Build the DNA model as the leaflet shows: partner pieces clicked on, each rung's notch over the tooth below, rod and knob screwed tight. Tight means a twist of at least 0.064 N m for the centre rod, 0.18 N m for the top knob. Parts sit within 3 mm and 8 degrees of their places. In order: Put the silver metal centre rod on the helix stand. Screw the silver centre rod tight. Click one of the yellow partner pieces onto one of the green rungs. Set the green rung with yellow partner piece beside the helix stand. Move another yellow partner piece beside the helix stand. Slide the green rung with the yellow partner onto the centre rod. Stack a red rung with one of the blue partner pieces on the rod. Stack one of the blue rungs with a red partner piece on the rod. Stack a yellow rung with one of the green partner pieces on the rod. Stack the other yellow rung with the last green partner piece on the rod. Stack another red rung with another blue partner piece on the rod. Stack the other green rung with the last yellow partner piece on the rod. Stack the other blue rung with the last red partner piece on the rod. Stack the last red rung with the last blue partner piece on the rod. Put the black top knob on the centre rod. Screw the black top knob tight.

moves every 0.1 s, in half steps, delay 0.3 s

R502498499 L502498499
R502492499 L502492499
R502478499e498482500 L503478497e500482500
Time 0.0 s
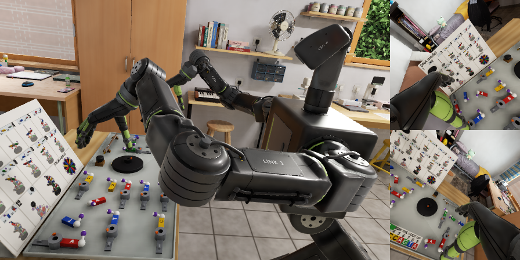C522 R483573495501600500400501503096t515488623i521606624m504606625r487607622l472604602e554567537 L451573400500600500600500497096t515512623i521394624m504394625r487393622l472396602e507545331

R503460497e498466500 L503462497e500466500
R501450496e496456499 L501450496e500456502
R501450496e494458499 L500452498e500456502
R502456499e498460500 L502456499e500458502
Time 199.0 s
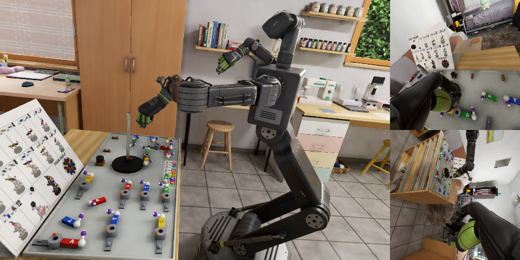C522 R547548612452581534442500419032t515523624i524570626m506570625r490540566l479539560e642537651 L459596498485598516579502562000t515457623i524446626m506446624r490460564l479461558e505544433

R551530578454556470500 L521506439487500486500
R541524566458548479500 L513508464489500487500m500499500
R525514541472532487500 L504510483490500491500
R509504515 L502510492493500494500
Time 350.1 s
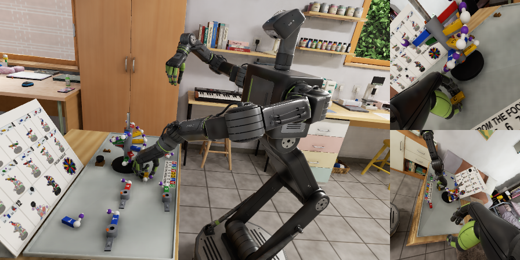C522 R487558553501600500454501411032t515523624i524570626m506570625r490540566l479539560e543540624 L470629454500600501600500499019t515471624i524436626m506437625r490460566l479461560e540549399

Lt500494498i499506498m500503498
Lt501485496i498508497m500506497r500500497l500500498
Lt503477492i497510496m499510496
Lt503477492i498511496r500500497l501500497
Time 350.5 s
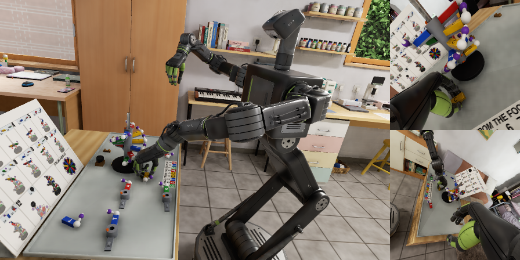C522 R487558553501600500454501411032t515523624i524570626m506570625r490540566l479539560e543540624 L470629454499600501600501499014t515470625i525441627m506440626r490460566l479461560e540549399

Li498512495m499511495r500500497
Li498513495r500500497l501499498
Lr500500497l500500498
L504496499r500500497l500500498
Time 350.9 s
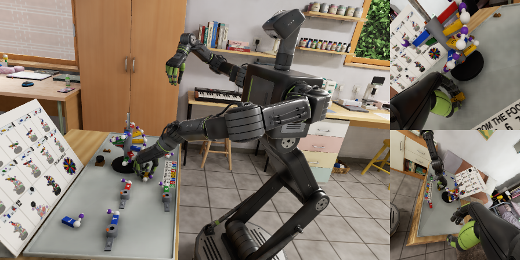C522 R487558553501600500454501411032t515523624i524570626m506570625r490540566l479539560e543540625 L470629454499600501600501499011t515467624i524441626m506441625r490460563l479461557e540549399

L507478498
L509458490500498500500i497512496r500499497l500499498
L530446460500496500500
Re498500500 L553448429500494500500e555458437
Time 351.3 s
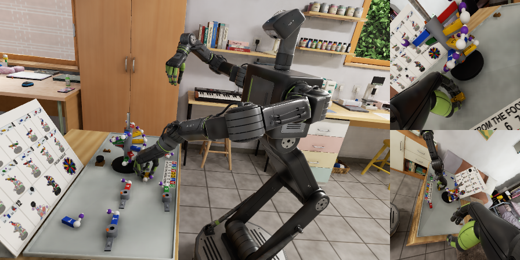C522 R487558553501600500454501411032t515523624i524570626m506570625r490540566l479539560e543540625 L470628454500600501600500499011t515467624i524441626m506441625r490460559l479460554e540549399

L567454412500492500500r499499499l500499498e574460426
L573462405500492500500e586470427
L572476400500492500500e593480432
L566490399498492500500r500499499
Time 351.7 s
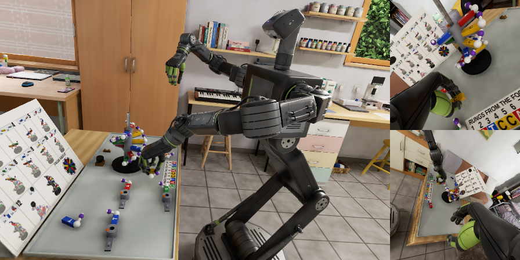C522 R487558553501600500454501411032t515523624i524570626m506570625r490540566l479539560e543540625 L478618443499600501600501503011t515467624i523441626m506441625r491459557l479459553e547542391

L551514412500492498500
L532532430500494498500
L513534456500494500500
L499526479500496500500
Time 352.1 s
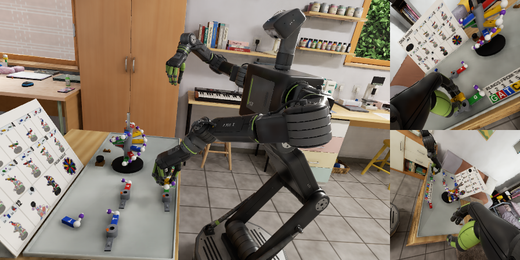C522 R487558553501600500454501411032t515523624i524570626m506570625r490540566l479539560e543540625 L493614422499600500600501509011t515467624i523441626m506441625r490458556l478459551e567538376

L494516492
L497510497
hold
hold
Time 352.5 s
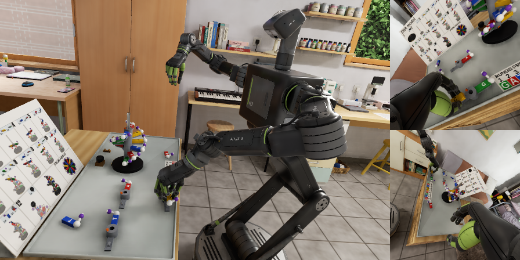C522 R487558553501600500454501411032t515523624i524570626m506570625r490540566l479539560e543540625 L495621414499600501599501513011t515467624i523441626m506441625r490458556l478459551e574542372

hold
hold
L499506498
L499514498
L500514500
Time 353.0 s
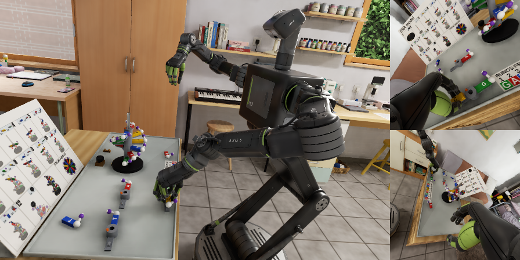C522 R487558553501600500454501411032t515523624i524570626m506570625r490540566l479539560e543540625 L494622414499600501599501513011t515467624i523441626m506441625r490458556l478459551e573542372

L502510500
hold
hold
hold
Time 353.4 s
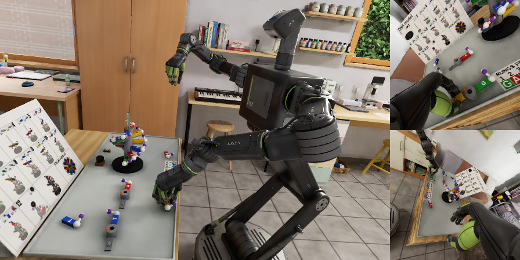C522 R487558553501600500454501411032t515523624i524570626m506570625r490540566l479539560e543540625 L494625413500600501599500513011t515467624i523441626m506441625r490458556l478459551e573544373

L502500500498500500500
L503502503
L503504503e493496502
L502508500
L502510499
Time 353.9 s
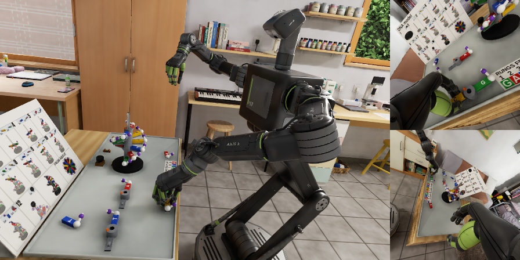C522 R487558553501600500454501411032t515523624i524570626m506570625r490540566l479539560e543540625 L494625413500600500599500513011t515467624i523441626m506441625r490458556l478459551e572544373

L502512499
hold
hold
hold
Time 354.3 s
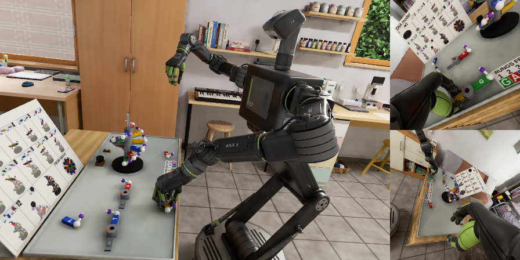C522 R487558553501600500454501411032t515523624i524570626m506570625r490540566l479539560e543541624 L494627414500600500599500513011t515467624i523441626m506441625r490458556l478459551e571545373

L502484499i499511496m499509497r500499500
L500458502500498498500
L482426516500494500500
L465404533500490500500e467452519
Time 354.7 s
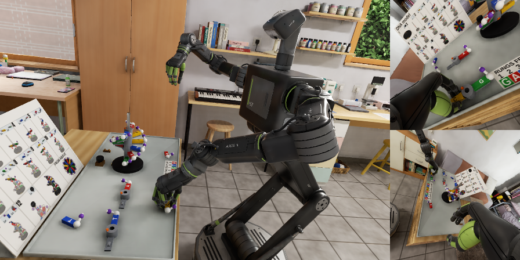C522 R487558553501600500454501411032t515523624i524570626m506570625r490540566l479539560e543540624 L494628414499600500599501513011t515467624i523442626m506442625r490458556l478459551e571545373

L454396544500486500500t503477491m500510495e452444529
L449396547500484500500e445446538
L449398549498482500500e444448544
L449398549498482500500e444448550
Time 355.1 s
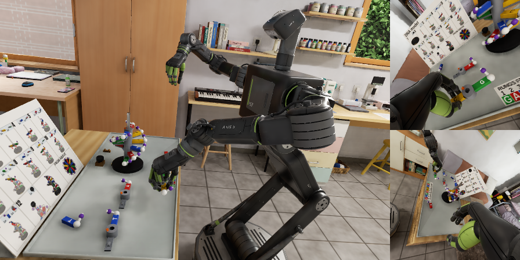C522 R487558553501600500454501411032t515523624i524570626m506570625r490540566l479539560e543541624 L488611418500600500598500518011t515467624i525442626m505441626r490457556l478459551e569538375

L446398551500482500500e444448558
L446402553500480500500
L447406557500480500500
L445410563500480502500
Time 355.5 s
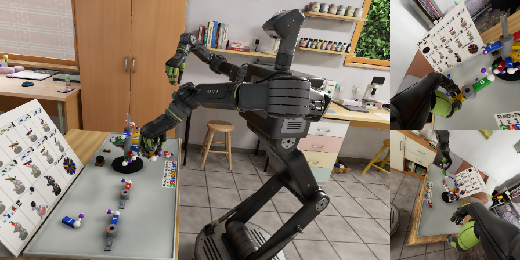C522 R487558553501600500454501411032t515523624i524570626m506570625r490540566l479539560e543540624 L476589429500600499595500531011t515466624i525441626m506441626r490457556l478459551e557526384

L442424574498480501500
L444442583498480501500e444474612
L455470582500482500500e451488607
L466494570500484500500e461504591
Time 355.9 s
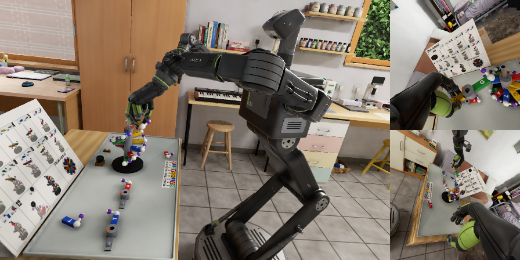C522 R487558553501600500454501411032t515523624i524570626m506570625r490540566l479539560e543540625 L464569443500600499589500546011t515466624i525441626m506441626r490457556l478459551e544517400

L479510544500486502500
L487516517500488502500
L496514501500492502500
L499510496
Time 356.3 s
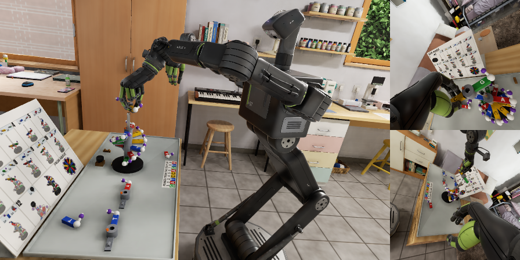C522 R487558553501600500454501411032t515523624i524570626m506570625r490540566l479539560e543540624 L454564460502600499582499557011t515466624i525441626m506441626r490457556l478459551e534514423

hold
hold
hold
L510498511499498504500
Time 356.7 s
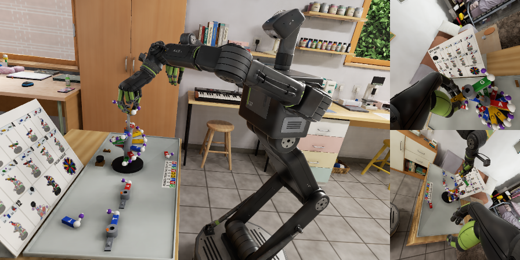C522 R487558553501600500454501411032t515523624i524570626m506570625r490540566l479539560e543540624 L452567461501600498579500561011t515466624i525441626m506441626r490457556l478459551e531516427

L513498522496496507500t504478492i497512495m500511495
L512500519
L508504510
L504510501
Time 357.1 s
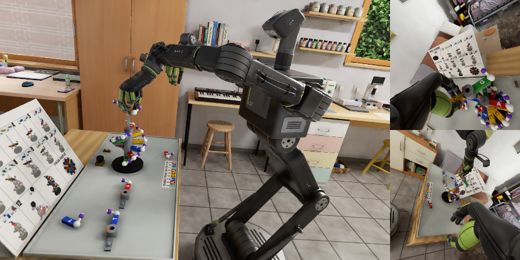C522 R487558553501600500454501411032t515523624i524570626m506570625r490540566l479539560e543540625 L453568462499600497578502562011t515466624i525441626m506441626r490457556l478459551e531516428

L503516497
L503520497499500498500
L502526499
L502536500498500500500e489534501
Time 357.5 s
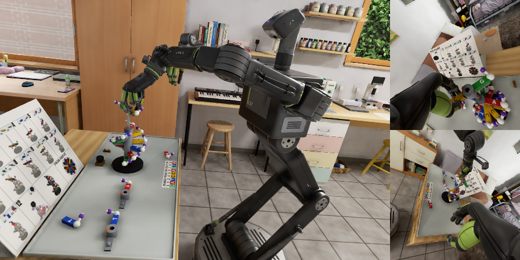C522 R487558553501600500454501411032t515523624i524570626m506570625r490540566l479539560e543540625 L454570465498600496578504563011t516467624i524441626m507441626r490457556l478459551e531516429

L504546501
L502544499502500500500
L503538497503500503500
L505532497505500505500
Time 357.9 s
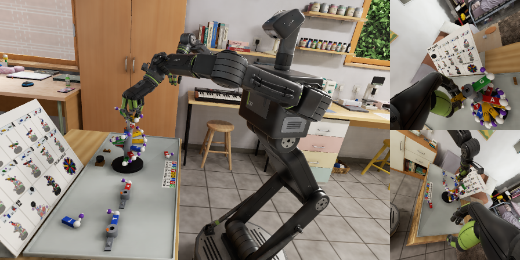C522 R487558553501600500454501411032t515523624i524570626m506570625r490540566l479539560e543540624 L454576465499600495578504562011t516467624i524441626m507441626r490457556l478459551e529521429

L505524497507500506500
L503512497
L502502499
hold
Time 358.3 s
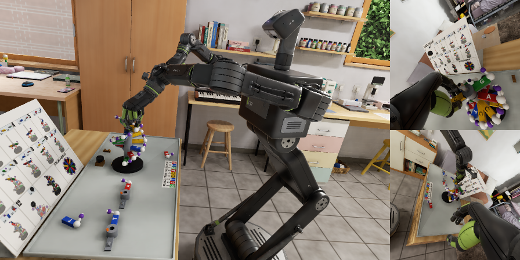C522 R487558553501600500454501411032t515523624i524570626m506570625r490540566l479539560e543540624 L454586464497600498578504563011t516467624i524441626m507441626r490457556l478459551e529526427

hold
L506498501500486500500
L509496504500472500500
L510496509500468500500e489520534
L511496507500470500500e488528532
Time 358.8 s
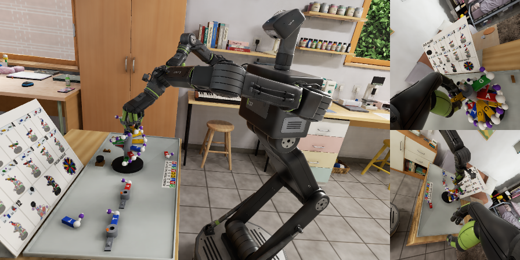C522 R487558553501600500454501411032t515523624i524570626m506570625r490540566l479539560e543540624 L454587464496600499578504563011t516467624i524441626m507441626r490457556l478459551e529527426

L508498502500480500500e493520521
L504498501
hold
hold
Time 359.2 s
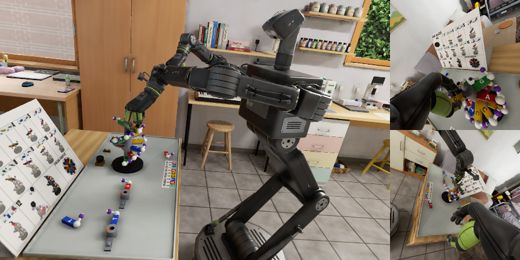C522 R487558553501600500454501411032t515523624i524570626m506570625r490540566l479539560e543540624 L455586466497600498562503578011t516467624i524441626m507441626r490457556l478459551e527531432

L502498499
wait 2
L504498501500492500500
L505498503500486500500e495512521
L505498503500484500500t503478491i498511496
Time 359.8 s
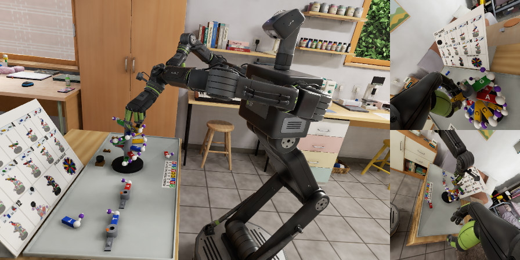C522 R487558553501600500454501411032t515523624i524570626m506570625r490540566l479539560e543540624 L455586466497600498560504580011t516467624i524441626m507441626r490457556l478459551e526532433

L505498503500484500500e497518520
L506498501
L504498501500496500500
hold
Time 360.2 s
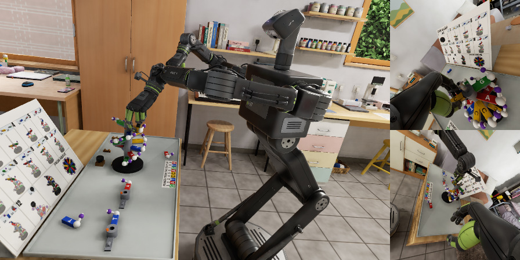C522 R487558553501600500454501411032t515523624i524570626m506570625r490540566l479539560e543540624 L456586467497600498553504585011t515467624i524441626m507441626r490457556l478459551e526533436

hold
L501498496502512500500
L499498494502524500500
L498496491500528502500e504512466
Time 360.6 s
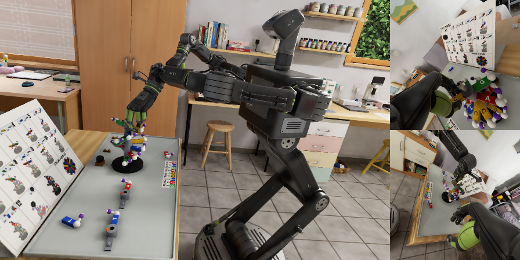C522 R487558553501600500454501411032t515523624i524570626m506570625r490540566l479539560e543540624 L456586467497600497549504587011t515466624i525441626m507441626r490457556l478459551e525535437

L496496491500528502500e507514465
L496498491500528500500
L496498491500528500500
L496498493500528500500
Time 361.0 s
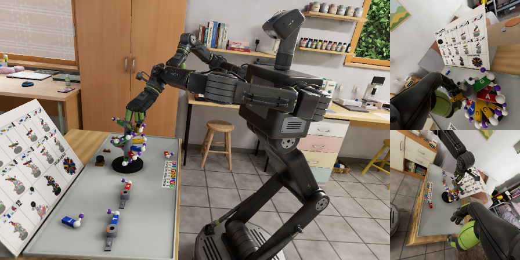C522 R487558553501600500454501411032t515523624i524570626m506570625r490540566l479539560e543540624 L455586466496600498561504579011t516466624i525441626m507441626r490457556l478459551e526536432

L496498493502528500500
L496498493502528500500
L496498493500526500500
L499498496500516502500
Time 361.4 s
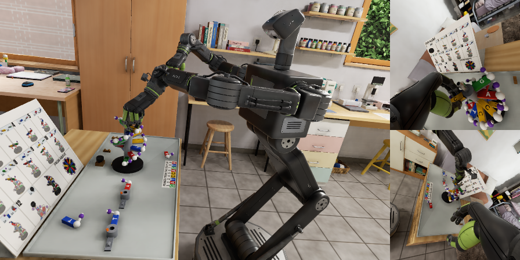C522 R487558553501600500454501411032t515523624i524570626m506570625r490540566l479539560e543540624 L454586465496600498575504566011t516466624i525441626m507441626r490457556l478459551e528536425

hold
hold
L499498498500514500500
L495498495500526500500
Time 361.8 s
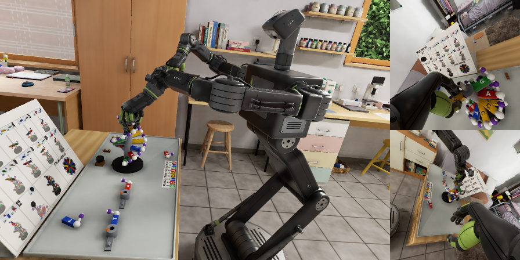C522 R487558553501600500454501411032t515523624i524570626m506570625r490540566l479539560e543540624 L453586463496600499586504550011t516466624i525441626m507441626r490457556l478459551e529537420

L497498495502518500500
L500498498502504500500
L506498501500488500500
L510498502500476500500
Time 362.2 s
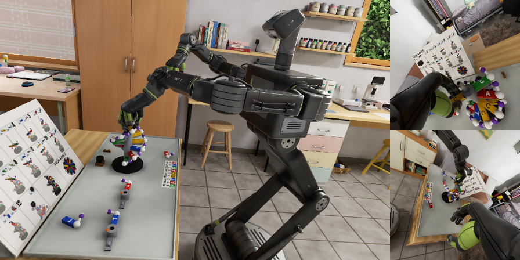C522 R487558553501600500454501411032t515523624i524570626m506570625r490540566l479539560e543540624 L452586463495600499590505543011t516466624i525441626m507441626r490457556l478459551e530537417

L511496505500470500500e491490529
L510496502500472500500
L508498502500484500500t503478492m498512494
L504500499500494500500
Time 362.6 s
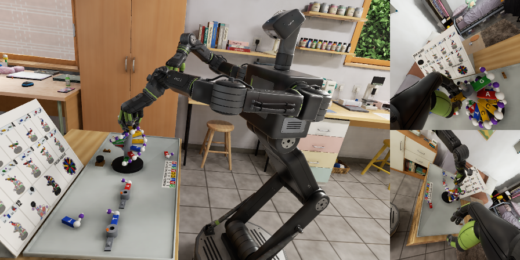C522 R487558553501600500454501411032t515523624i524570626m506570625r490540566l479539560e543540624 L452586463495600500588504547011t516466624i525441626m507441626r490457556l478459551e530538419

hold
hold
hold
hold
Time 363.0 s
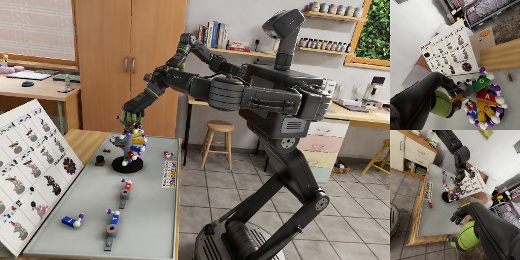C522 R487558553501600500454501411032t515523624i524570626m506570625r490540566l479539560e543540624 L453586464496600499581504558011t516467624i525441626m506441625r490457556l478459551e528537422

hold
L503498497
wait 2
L506498499500488500500
L508498502500478500500
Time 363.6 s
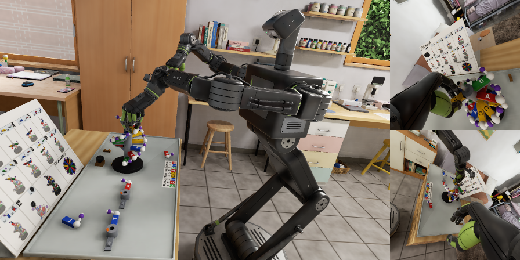C522 R487558553501600500454501411032t515523624i524570626m506570625r490540566l479539560e543540624 L453586464496600499581504558011t516467624i525441626m505441625r490457556l478459551e528537422

L506498501500484500500
L504498499500496500500
L501498496500506500500
L499498494500514500500
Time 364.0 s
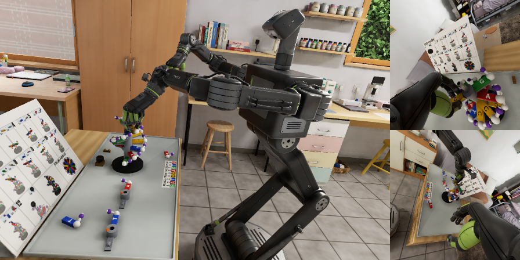C522 R487558553501600500454501411032t515523624i524570626m506570625r490540566l479539560e543540624 L454586465496600499575504566011t516467624i524441626m505441625r490457556l478459551e528537424

L499498494500516500500
L499500496500516500500
L499500496500510500500
L501502496
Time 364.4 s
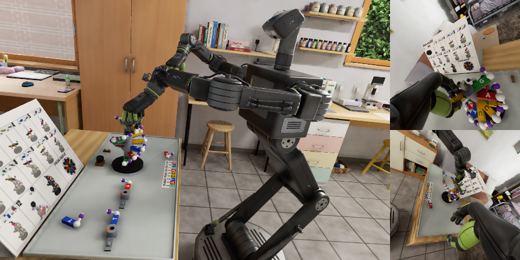C522 R487558553501600500454501411032t515523624i524570626m506570625r490540566l479539560e543540624 L454586464496600499579504561011t516467624i524441626m505441625r490457556l478459551e528537423

hold
hold
L503502497500502500500t501483494i498508497m500508496
L503502497500504500500t500494498i499503499m500503499
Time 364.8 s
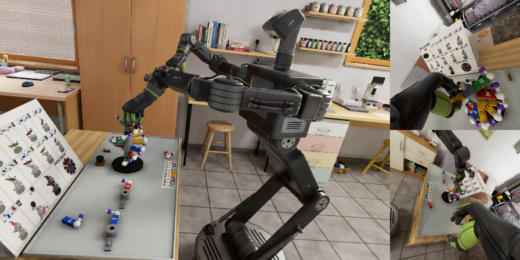C522 R487558553501600500454501411032t515523624i524570626m506570625r490540566l479539560e543540624 L453586464496600499583504556011t516467624i524441626m505441625r490457556l478459551e529537421

L502502499500504500500t500501500i500499500m500499500
L502498499t500503500i500497500m500497500
L505478497500498500500t500504500i500495500m500495500
L501452494500498502500t500510500i500488500m500489500r500502503l500500503
L495428480500514508500t500507500i500491500m500491500r500503504l500501503e512462478
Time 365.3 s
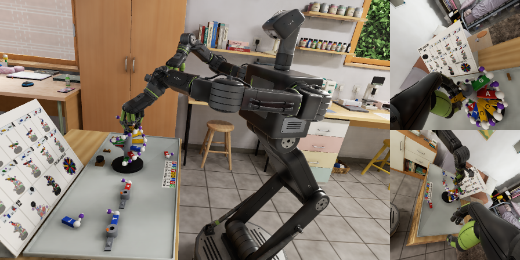C522 R487558553501600500454501411032t515523624i524570626m506570625r490540566l479539560e543540624 L453586464496600499584504554013t516468624i524441626m505441625r490457556l478459551e529537421

L486418457501532515500t500504500i500495500m501495500r500502506l501502506
L475438426502546519500l500501503
L471472402503554521500l500500503
L493522410505558522500r500500502l500500502
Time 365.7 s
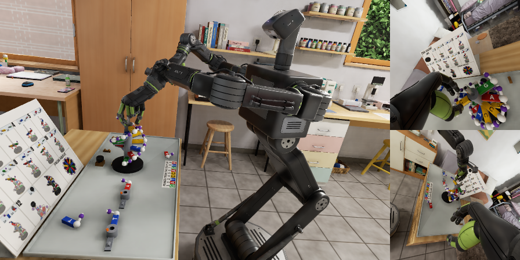C522 R487558553501600500454501411032t515523624i524570626m506570625r490540566l479539560e543540624 L452578462493600499586506551031t516477624i524430626m506431625r490459559l478459553e530533418

L527564434509562523500r500500502e578564394
L555590462513566524500r500500502e590574403
L566598483515564522500r500500502l500500501e584572426
L557584495512550517500e558552457
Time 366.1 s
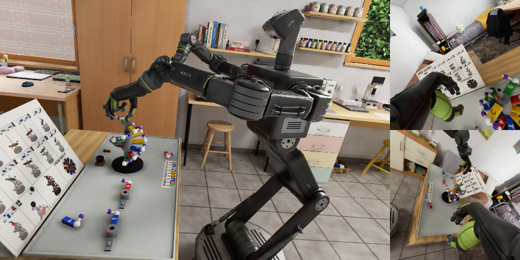C522 R487558553501600500454501411032t515523624i524570626m506570625r490540566l479539560e543540624 L447572444479598506597520515032t516477624i524430626m506430625r490459563l478460557e541536397

L539564501512536511500
L530558503511532507500l501501501
L526554502508530508500
L517552506510530509500e516590510
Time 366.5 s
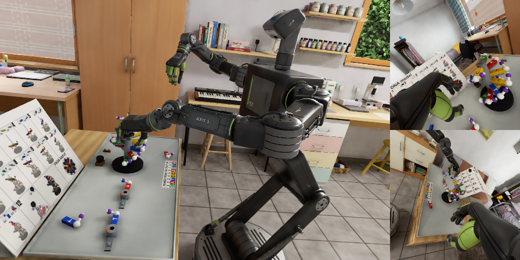C522 R487558553501600500454501411032t515523624i524570626m506570625r490540566l479539560e543540625 L457589440471593523592534478032t516477624i524430626m507430625r490460565l478460559e558549381

L508550510511532507500e507612531
L502548515511534507500e495604546
L496536516510532509500e482574549
L490524516511526507500e472542545
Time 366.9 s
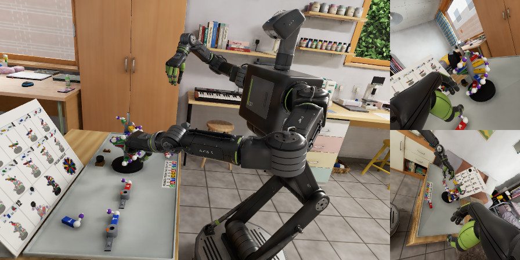C522 R487558553501600500454501411032t515523624i524570626m506570625r490540566l479539560e543541625 L463603441473588538580543458032t516477624i524430626m507430625r490460566l479461560e562561381

L489510512505516503500e473518533
L492506506
L498502501
hold
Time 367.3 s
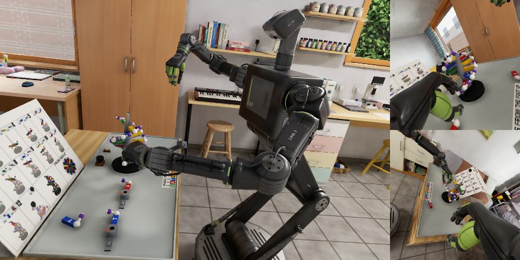C522 R487558553501600500454501411032t515523624i524570626m506570625r490540566l479539560e543540625 L462611445479584551567550445032t516477624i524430626m507430625r490460566l479461560e559578390

hold
hold
hold
hold
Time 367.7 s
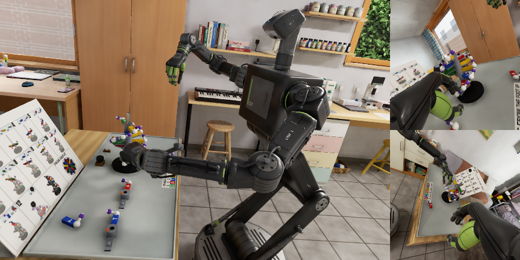C522 R487558553501600500454501411032t515523624i524570626m506570625r490540566l479539560e543540625 L461612446480584551565550443032t516477624i524430626m507430625r490460566l479461560e557579393

L502496500
hold
L502498500
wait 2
L494504507502498500500
L488508514
